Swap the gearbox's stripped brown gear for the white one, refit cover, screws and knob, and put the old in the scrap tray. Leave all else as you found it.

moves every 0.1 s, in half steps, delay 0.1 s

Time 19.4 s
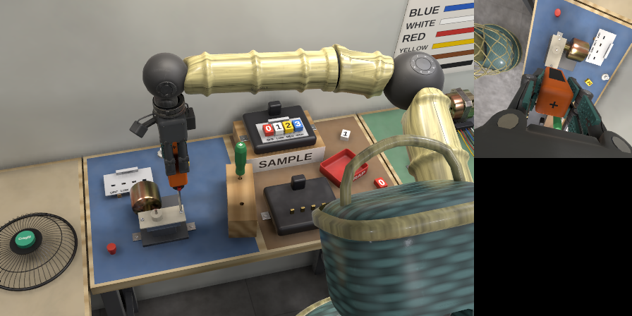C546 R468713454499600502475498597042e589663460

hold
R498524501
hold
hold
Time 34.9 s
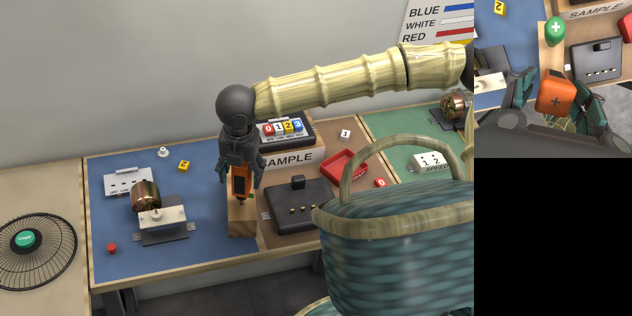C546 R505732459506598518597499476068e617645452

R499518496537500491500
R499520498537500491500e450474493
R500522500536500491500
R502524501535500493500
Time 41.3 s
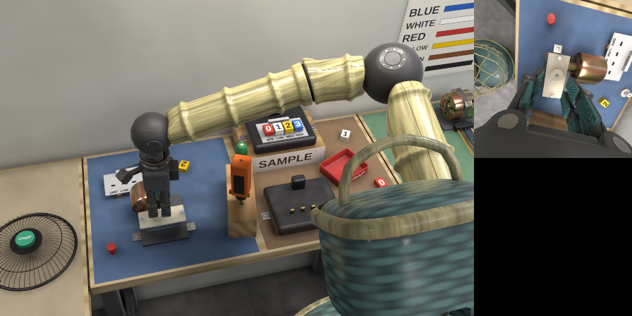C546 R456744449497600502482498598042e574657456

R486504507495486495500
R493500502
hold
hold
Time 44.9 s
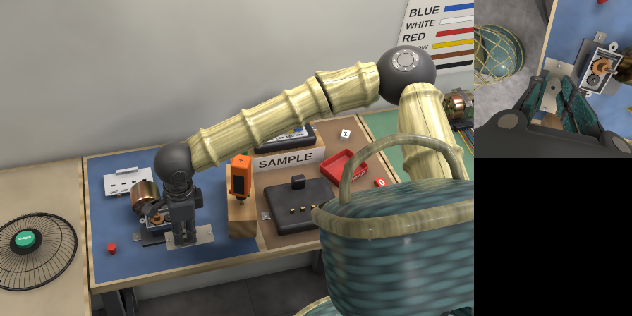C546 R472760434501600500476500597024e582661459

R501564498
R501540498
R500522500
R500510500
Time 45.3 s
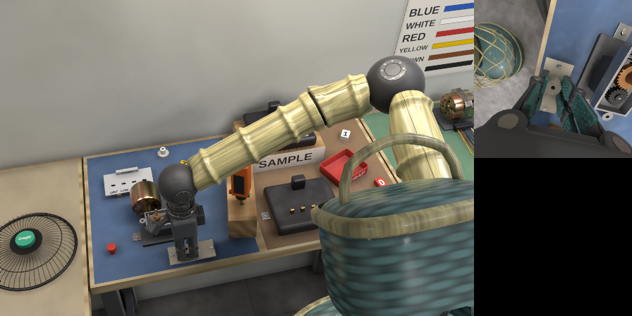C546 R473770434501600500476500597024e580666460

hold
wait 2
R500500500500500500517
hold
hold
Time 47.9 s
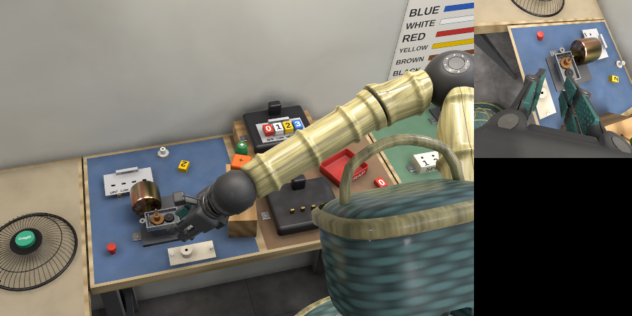C546 R471747437446578531538490592035e608665461

R468488527507522529500
R470488527508522527500
R469490525508522525500e484558512
R472490522506520524500e485558511
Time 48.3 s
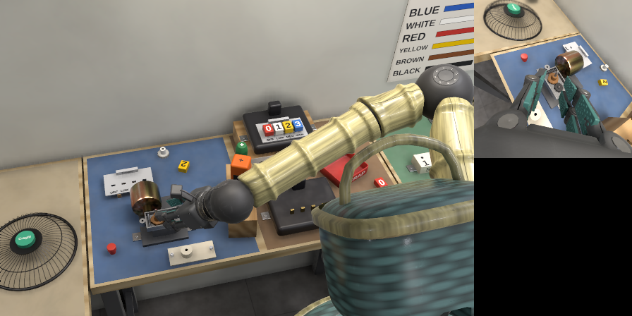C546 R464744442438565543554495584035e606676463

R479494517504514517500
R487494511503508511500
R493498504502506507500
hold
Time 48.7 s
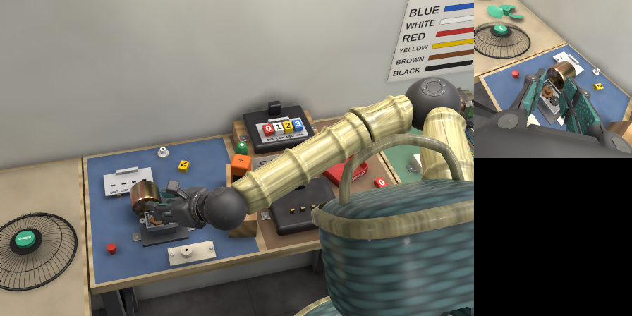C546 R460743446435557551562500579035e604683464

hold
hold
hold
R492514506
R484530512
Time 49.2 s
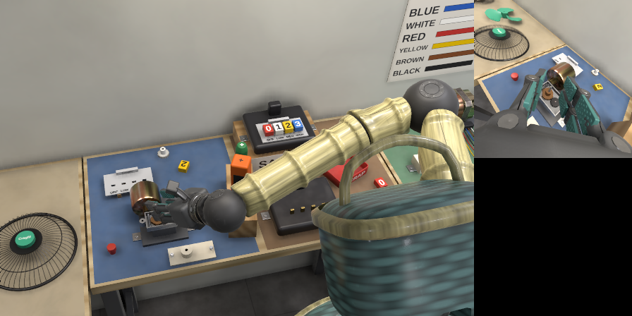C546 R459743446435556552562500578035e603684465

R479538515
R479536515
R484528514
R487520511
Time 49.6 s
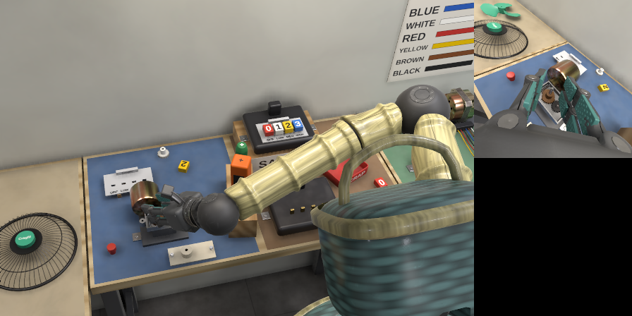C546 R455751449435556551563500578035e600689465

R492512506
hold
R501500498
R501500498501498498464
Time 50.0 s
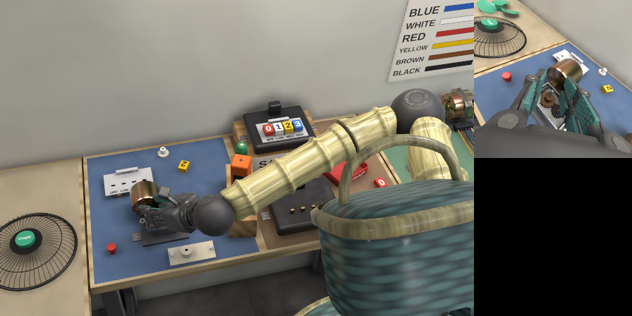C546 R454753451435556552563500578036e599690465

hold
R498500499500500500500
hold
hold
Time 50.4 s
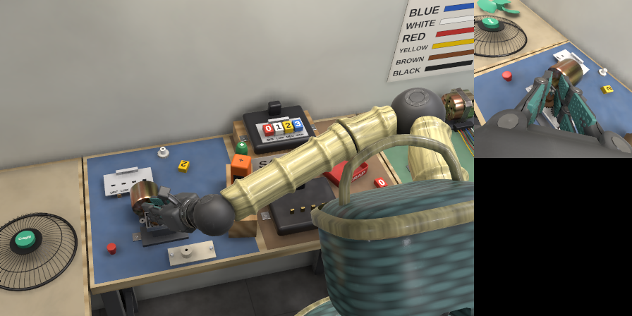C546 R454753451435556551562500578015e599690465

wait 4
R500502500
hold
hold
R500484500
R500464500
R500438500
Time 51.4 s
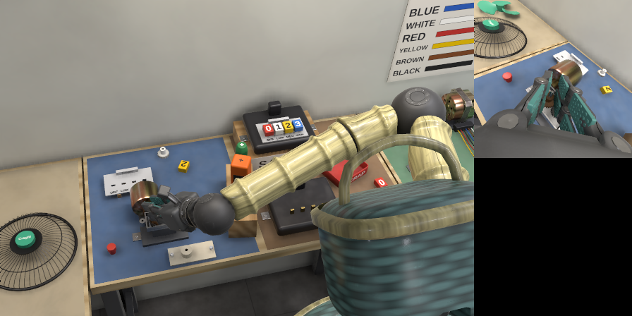C546 R454750451435557551562500578015e599687465

R502418501
R520408509500502500500
R543406519
R559410526500504500500
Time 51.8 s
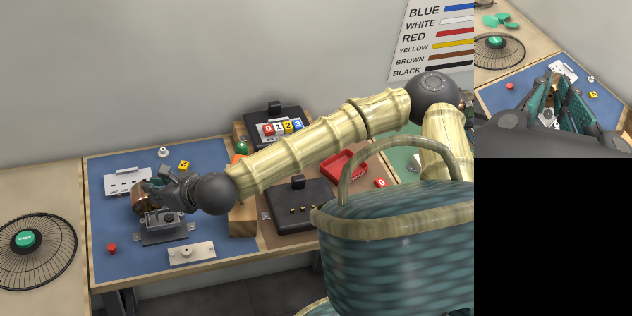C546 R458731453436556552563500578015e606674463

R567414530500504500500
R567416530500504500500e585454477
R567416530500506500500e583458474
R569420530500506500500e580460471
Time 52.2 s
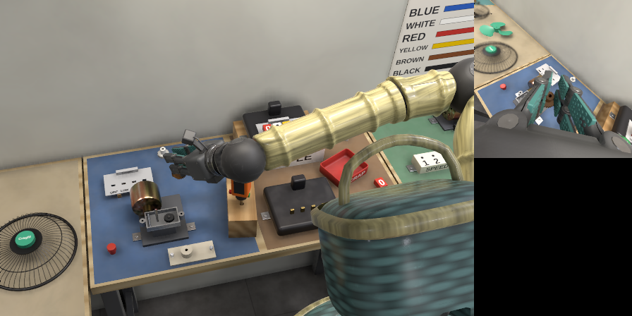C546 R473713459437556554565500576015e624663458

R571422531500504500500e583462466
R576430532501504498500e588474465
R584444536501506498500e590486464
R592466543500508500500
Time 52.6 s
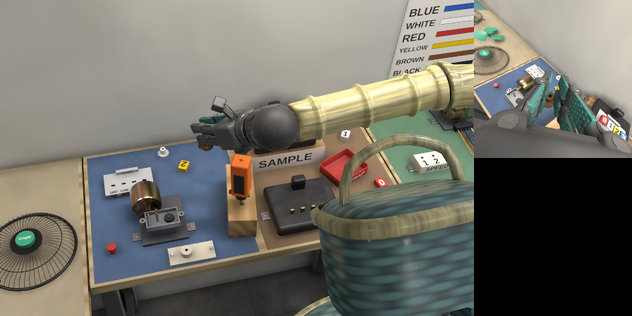C546 R490698466439556556568500573015e643658450

R598490544500506500500
R599514542500506500500
R595536539500506500500
R587552539500506500500
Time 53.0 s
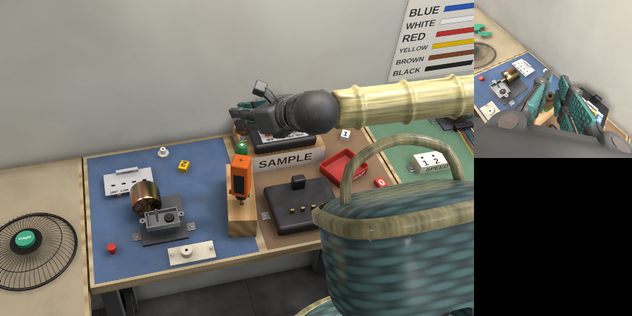C546 R511700475442556559571500570015e664663442

R584560536e573556465
R582564536501504498500e571558465
R582566536500506500500
R582566534500506500500
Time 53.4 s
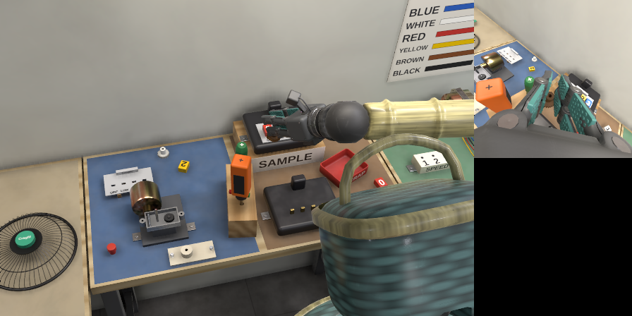C546 R529713483444556561574500568015e680675434

R582566534
R580564533500504500500
R580564533500506500500
R580566533
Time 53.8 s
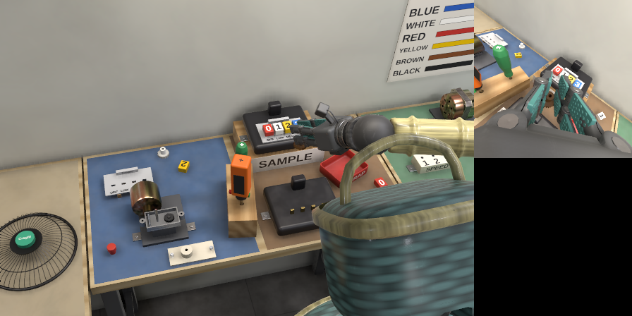C546 R546728491446556563576500565015e693684423

R582566534499504498500
R582564536500506500500
R580564533500506500500
R576562532
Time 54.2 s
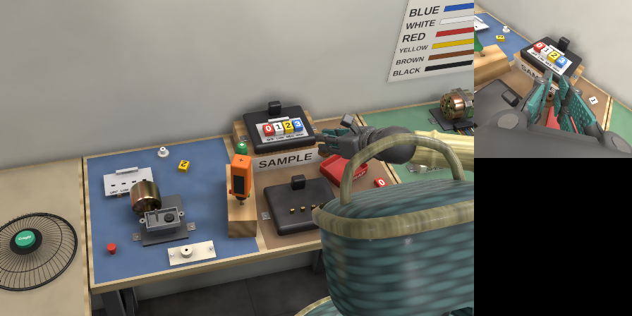C546 R564742498448556565578500563015e703691413

R573558529500504500500
R556546523
R535530515501504498500
R516512508
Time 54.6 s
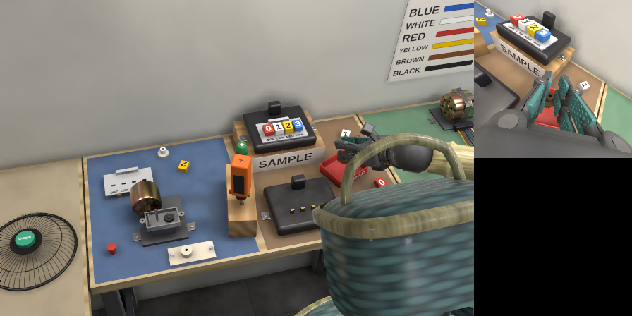C546 R577752504449556566579500561015e707695407

Re505508495
hold
hold
hold
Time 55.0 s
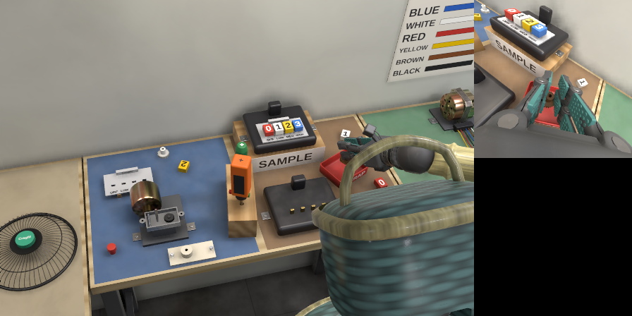C546 R577752504450556566580500560015e708696406

hold
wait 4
R496516501
R493536504
R492550506
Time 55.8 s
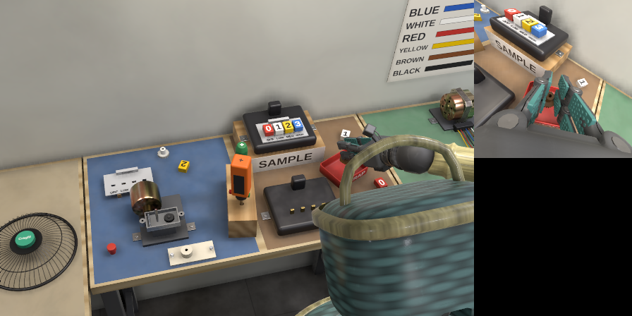C546 R577755504450556566580500560015e707697408

R492550506
R495538503
R499524502
R501512498
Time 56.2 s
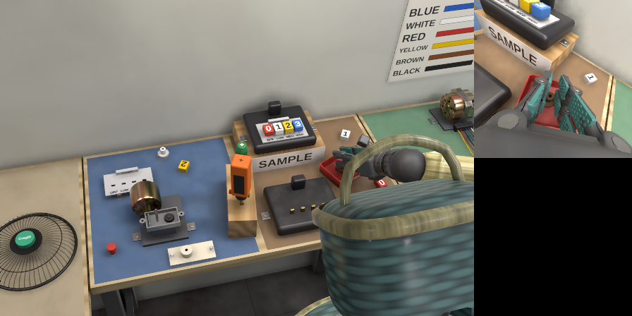C546 R576764506450556566580500560015e705699410

hold
R498504499498500499500
hold
hold
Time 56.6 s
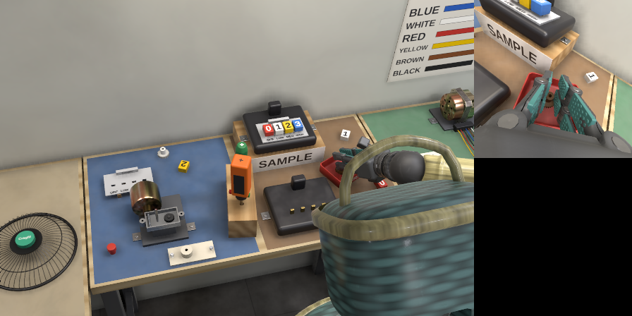C546 R576764505450556566580500560015e705698410

hold
hold
Re495482505
hold
Re494474507
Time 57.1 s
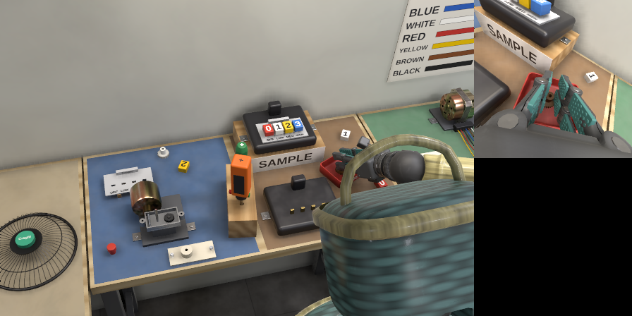C546 R576764506450556566580500560015e705696411

Re491468510
Re491468510
Re491468510
Re492472508
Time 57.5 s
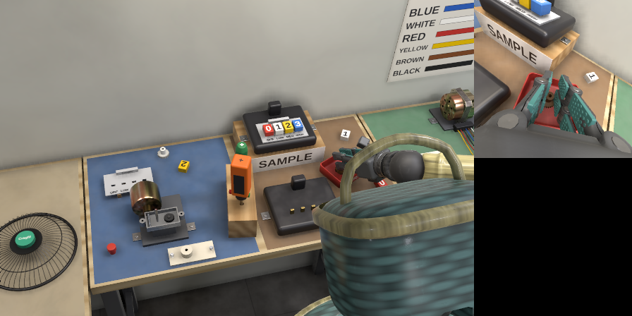C546 R576764506450556566580500560015e703690413

Re492470508
Re489470510
Re489468510
Re487466511
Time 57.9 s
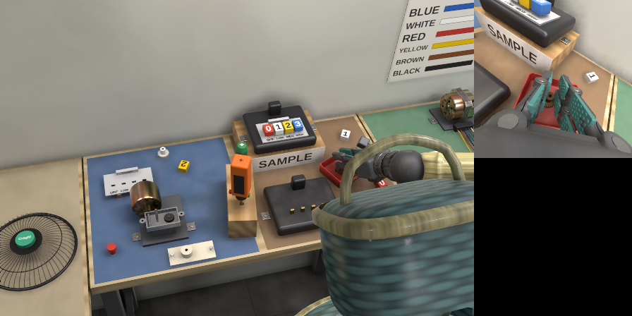C546 R576764505450556566580500560015e701684414

Re484466512
Re485466511
Re485466511
Re485472511
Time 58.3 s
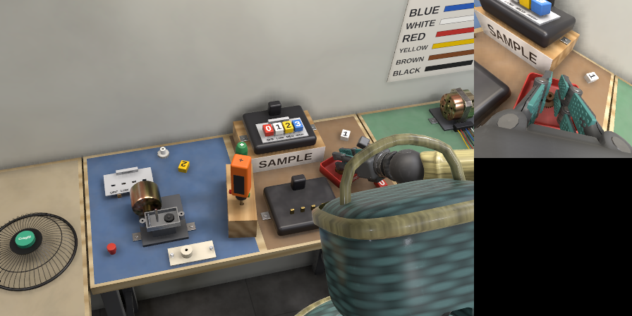C546 R576765505450556566580500560015e698677416

hold
hold
R500500500500500500500
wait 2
R498500499
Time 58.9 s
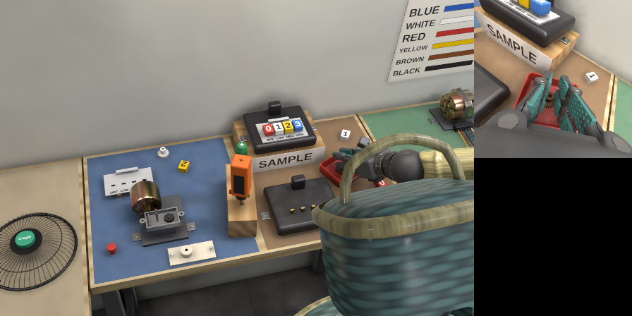C546 R576765506450556566580500560015e698675417

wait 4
R500500500500500500515
hold
hold
R498498499
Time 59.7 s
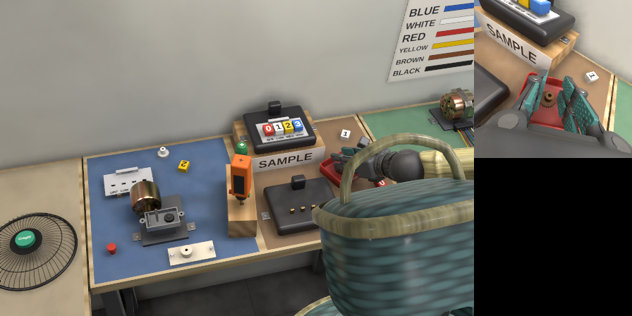C546 R576765506450556566580500560030e698675417

hold
R501488496
R504474491
R497450487
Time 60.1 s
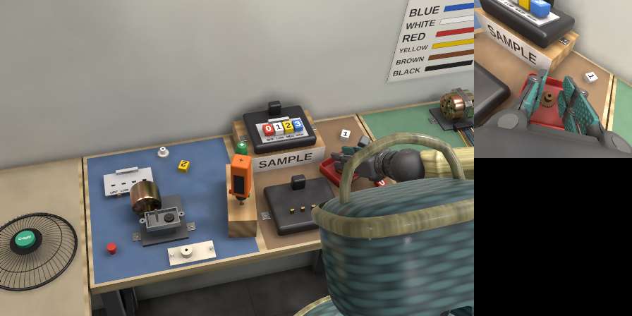C546 R577762505450556566580500560030e699674415

R488428484500502500500
R459426491498506499500
R423442501499508498500
R400456509499510498500
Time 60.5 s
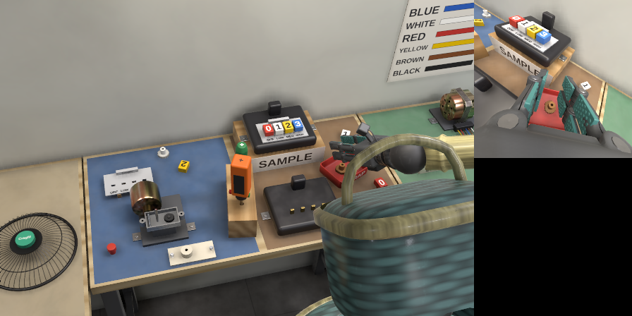C546 R568748503452557567582500558030e693663418

R396462510498510499500
R399458509498510499500
R400456509498510499500
R399456509498510499500e394438549
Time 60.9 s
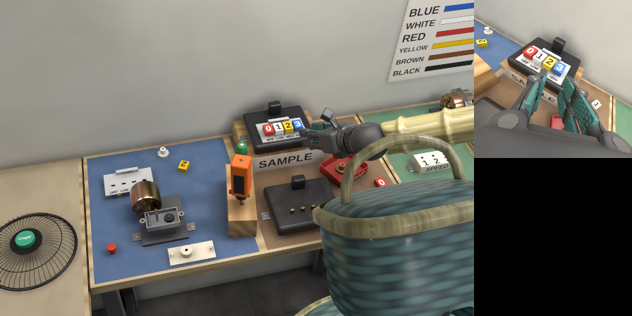C546 R547739505458558570586501551030e672651432

R399456509498510499503
R400454509500510500500
R402454510501510498500
R402454510499510498500
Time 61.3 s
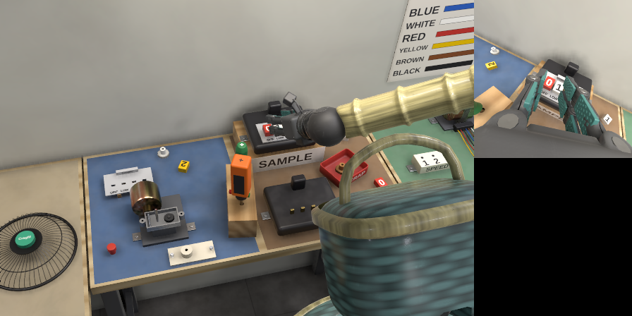C546 R525730507464559572590500544033e649639440

R401452507498510499500
R399458507498510499500
R399468509498510499500
R396486510498510499500
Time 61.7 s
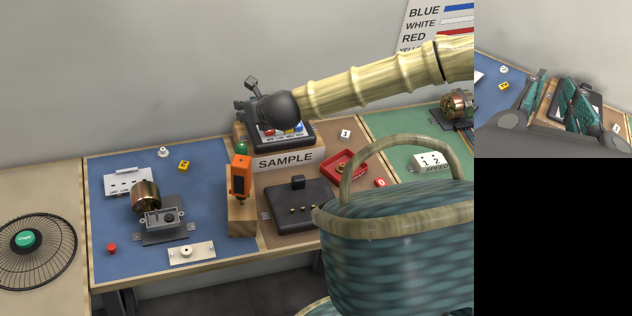C546 R504722509470561573593501537033e625631443

R394506510498512499500
R399526509500512500500
R403542508500510500500
R411558508498510499500
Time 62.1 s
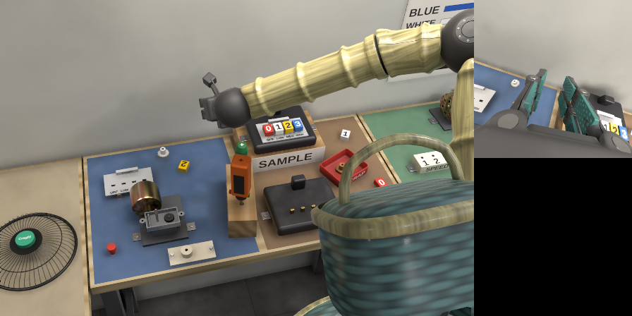C546 R481726511477562575596501529033e599634448

R419568508498510499503
R422574507500510500500
R424576507500510500500e396554510
R426574508500510500500e401558507
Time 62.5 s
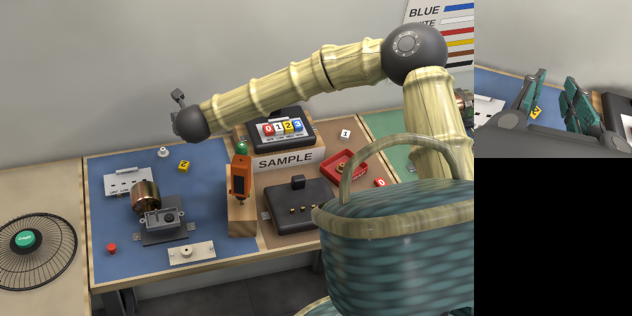C546 R464742513483564575598500521036e576645452

R428568506500508500500e410560505
R441558503500506500500
R460542504500504500500
R481522503500502500500
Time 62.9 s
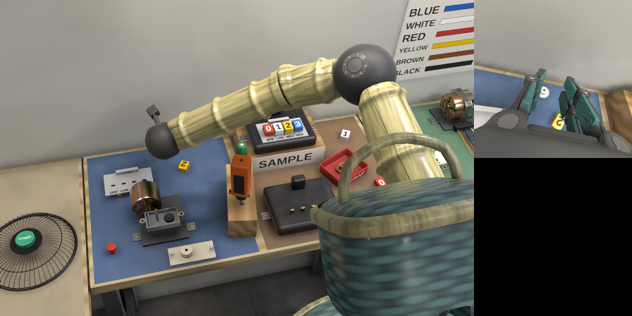C546 R451754514488564576599500516036e560656452

R496506501
R500500500500500500500
hold
hold
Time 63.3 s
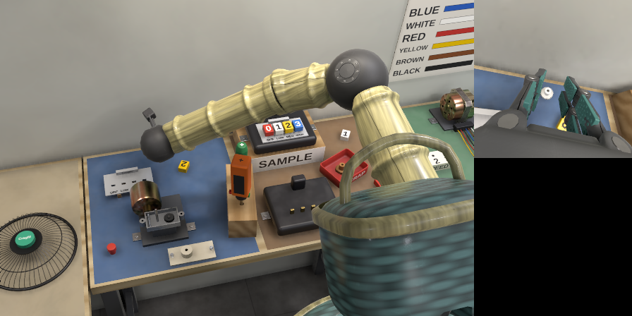C546 R450755515488564576599500516036e559657452

hold
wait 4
R502500499
hold
hold
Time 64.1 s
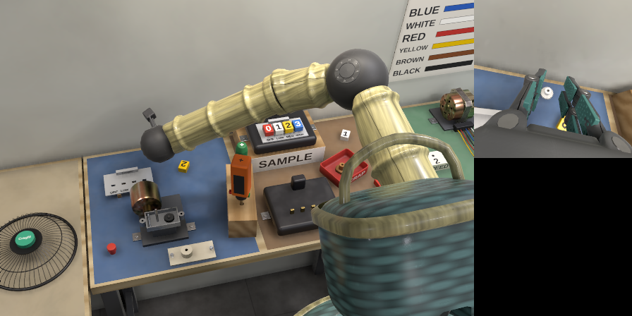C546 R451755514488564576599500516036e559657452

R499502502
R498516508
R496530515
R495538519
R494538521
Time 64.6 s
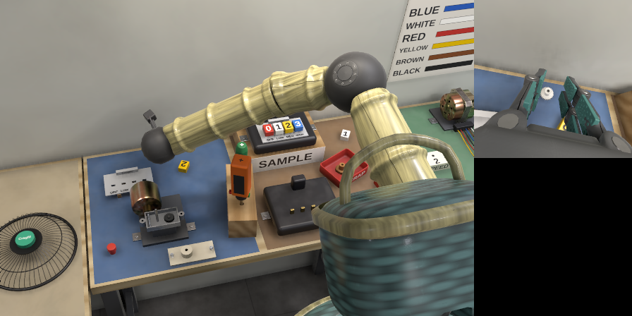C546 R450759517488564576599500516036e558661453

R495532517
R498522516
R498512508
R499504502
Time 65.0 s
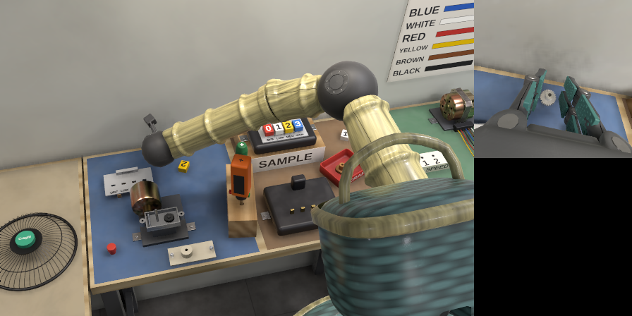C546 R449766521488564576599500516036e556666454

hold
R501498498500500500464
R500498500
hold
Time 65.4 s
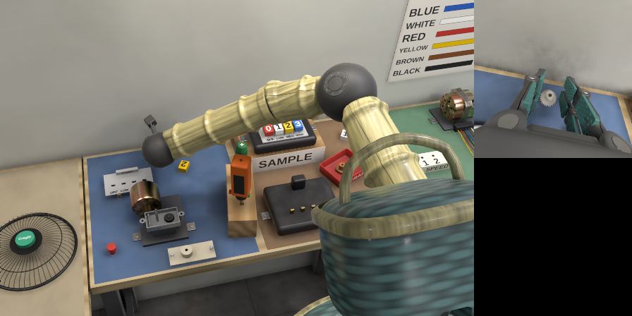C546 R449766520488564576599500516028e556666454

hold
hold
hold
R501482498
R500462494
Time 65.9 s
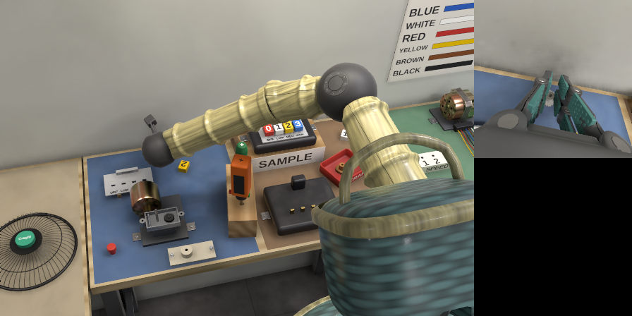C546 R449766521488564576599500516014e556665454

R502444469500494500500
R504438443500486500500
R506436423500480500500
R504442412500478500500
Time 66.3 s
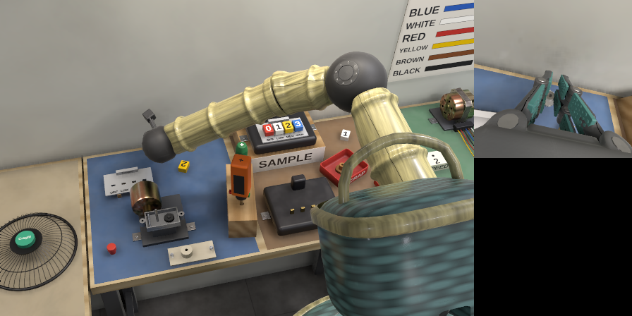C546 R450754512483564575597500522014e563653452

R504446406498478499500
R504446406498476499500
R504446406498476499500e537440479
R504448404500476500500
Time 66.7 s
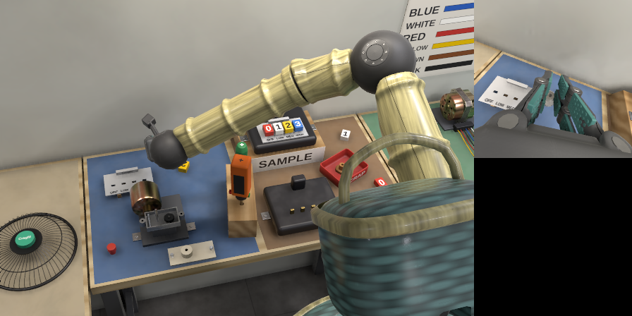C546 R451742493470564571592500539014e572640449

R505454400500476500500
R506462398498476499500
R506478396498476499500
R505494394498476499500
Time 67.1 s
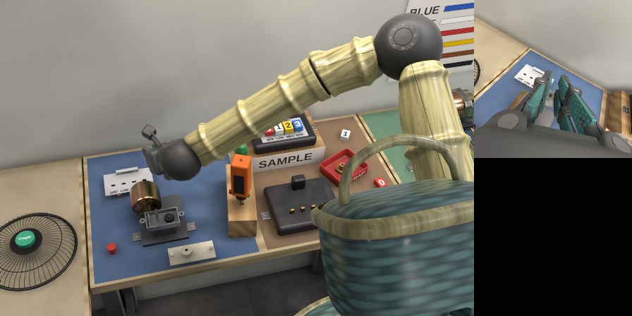C546 R452732471458564565584500554014e578632445

R503508402500478500500
R503522418500482500500
R503532449
R501534480498496499500
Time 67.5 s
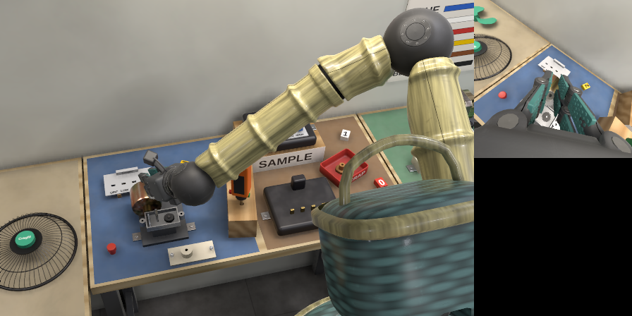C546 R454735452450564558576500566014e579632445

R500524494
hold
hold
hold
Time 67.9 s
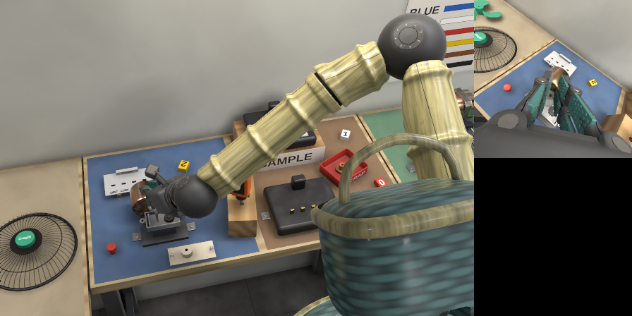C546 R454739451449564557575500566014e578634446

hold
R500510500
R500518500
R498522499502500501500
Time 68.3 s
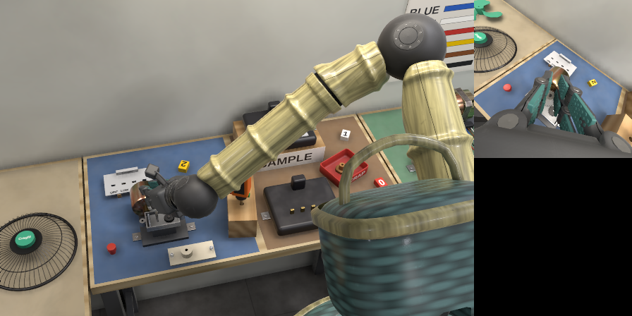C546 R454740451449565557575500566014e577636447

R498522499
R501530498
R500538500e485522509
R500538500e485522509
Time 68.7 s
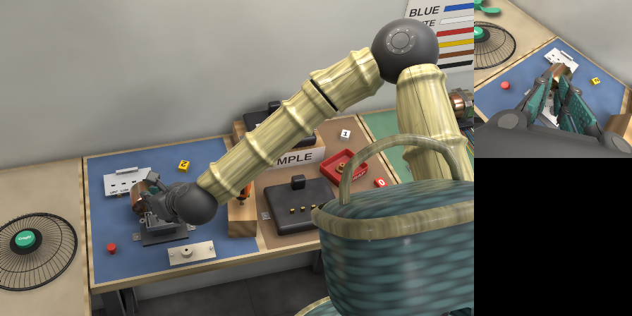C546 R454746451449564558575500566014e575640449

R498532499
R500528500
R500520500
R500510500
